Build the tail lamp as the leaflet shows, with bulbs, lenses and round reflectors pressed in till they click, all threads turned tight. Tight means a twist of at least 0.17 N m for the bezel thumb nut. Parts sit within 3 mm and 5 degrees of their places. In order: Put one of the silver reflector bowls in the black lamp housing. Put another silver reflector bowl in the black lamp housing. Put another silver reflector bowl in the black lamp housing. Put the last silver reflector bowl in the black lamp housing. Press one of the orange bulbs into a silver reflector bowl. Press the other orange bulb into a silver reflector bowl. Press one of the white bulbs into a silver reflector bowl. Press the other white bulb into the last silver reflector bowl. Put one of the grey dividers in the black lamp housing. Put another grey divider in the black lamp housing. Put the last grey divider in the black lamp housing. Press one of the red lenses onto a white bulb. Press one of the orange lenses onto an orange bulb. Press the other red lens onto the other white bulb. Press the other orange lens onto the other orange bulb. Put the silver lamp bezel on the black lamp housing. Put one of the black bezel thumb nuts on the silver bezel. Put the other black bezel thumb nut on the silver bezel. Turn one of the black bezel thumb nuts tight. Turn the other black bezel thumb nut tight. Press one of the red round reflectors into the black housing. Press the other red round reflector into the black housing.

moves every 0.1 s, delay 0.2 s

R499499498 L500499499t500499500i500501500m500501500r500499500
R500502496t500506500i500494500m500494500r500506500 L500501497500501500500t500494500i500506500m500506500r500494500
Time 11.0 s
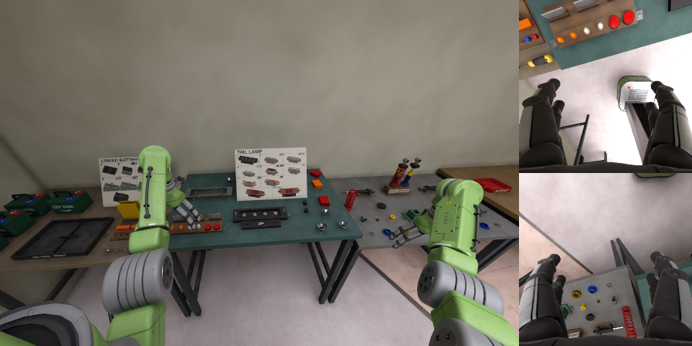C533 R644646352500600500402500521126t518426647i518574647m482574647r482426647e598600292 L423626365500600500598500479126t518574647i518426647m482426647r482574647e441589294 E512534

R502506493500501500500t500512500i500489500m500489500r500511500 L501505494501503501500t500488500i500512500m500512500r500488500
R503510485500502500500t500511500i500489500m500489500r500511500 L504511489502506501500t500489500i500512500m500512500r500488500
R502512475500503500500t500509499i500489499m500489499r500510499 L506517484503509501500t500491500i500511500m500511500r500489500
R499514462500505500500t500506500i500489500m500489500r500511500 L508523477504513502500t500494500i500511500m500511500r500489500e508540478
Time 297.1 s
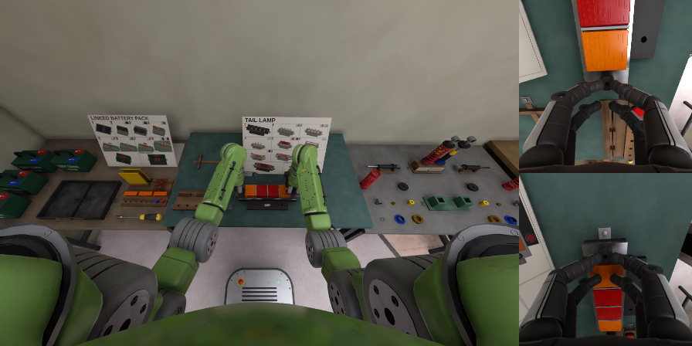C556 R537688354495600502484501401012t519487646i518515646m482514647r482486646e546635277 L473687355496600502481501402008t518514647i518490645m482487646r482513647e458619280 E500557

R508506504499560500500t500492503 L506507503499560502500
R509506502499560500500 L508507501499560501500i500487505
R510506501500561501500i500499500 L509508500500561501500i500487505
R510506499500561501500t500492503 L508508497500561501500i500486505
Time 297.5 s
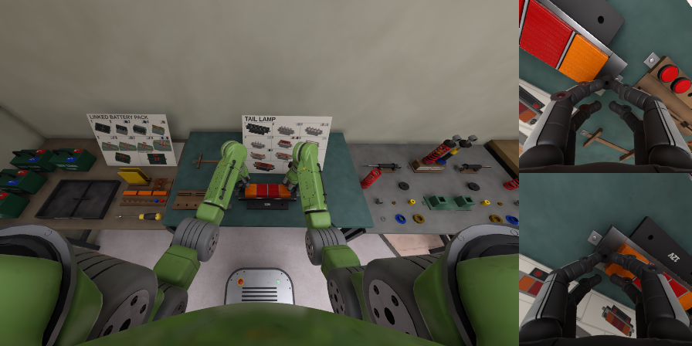C556 R539686357498600505413501451011t519487646i518514646m482514647r482486646e546635278 L475685358498600505412501453009t518514647i518489646m482487646r482513647e458622280 E500557

R510506496500560500500t500491503i500499501 L508508494500560501500
R509506494500560500500 L507508493500561501500
R508506493500561500500i500500501 L506508491500561501500i500486505
R506506492500560500500 L504508490500560501500
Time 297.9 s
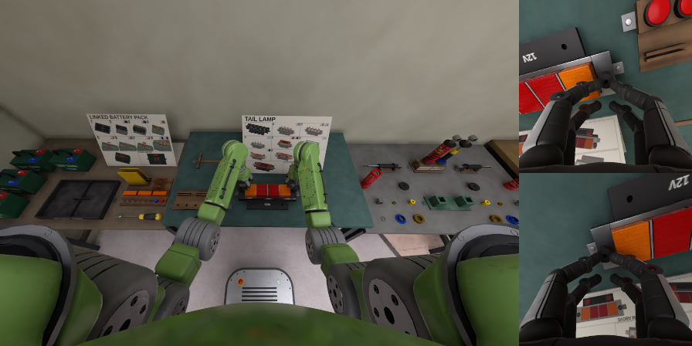C556 R542686357502600505407500537011t518487646i518514646m482514647r482486646e546636278 L479685358503600505408501539010t518514647i518487646m482487646r482513647e458624281 E500557

R505505490500560500500t500505498 L503508489500561500500
R503505489499561499500t500507498i500502502 L501508489500561500500
R501505489499561499500t500506498 L499508488500560500500
R499505490499560499500t500505498i500502502 L496509488500561499500
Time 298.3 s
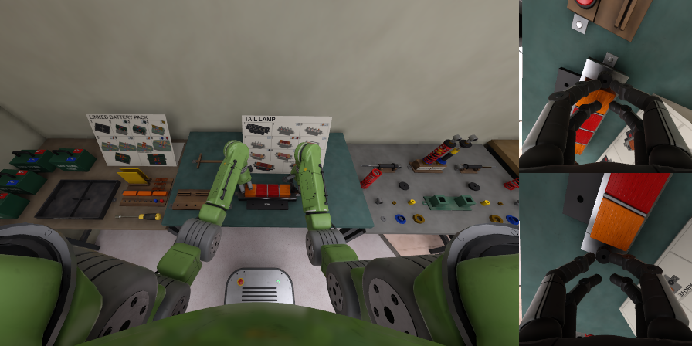C557 R544686355504600503460499592018t518478649i518512645m482514647r482486646e547637277 L481685356505600502463500593012t518514647i518486647m482487646r482513647e459625280 E500557

R497505491499557500500t500505498 L494508490500558499500i500489504
R498501494499538500500t500505498i500503502 L495505493500538499500i500490504
R499498498498513499500t500505498 L498501497499513499500
R501497502499482499500i500503502 L500500501499482499500
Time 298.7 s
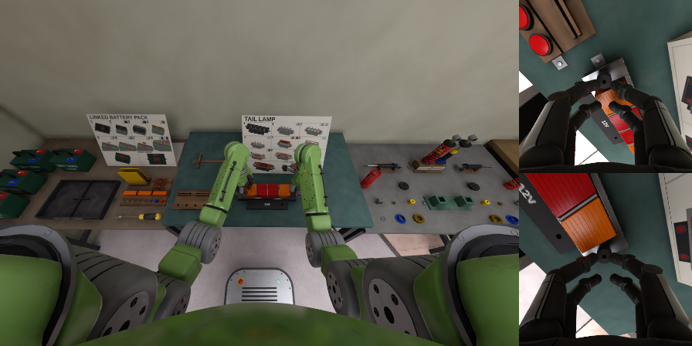C556 R544686351504600499545499589014t518483648i518513646m482514647r482486646e546638277 L481685352504600498549500587013t518514647i518485647m482487646r482513647e458628279 E500557

R502498505500456500500t500501500 L502500504500456500500i500497501
R502498506500444500500t500500501i500499499 L502498506501443500500i500508497
R501498506500441500500t500499501 L501498506501441500500i500510496
R499499506500440500500 L499499506500441500500
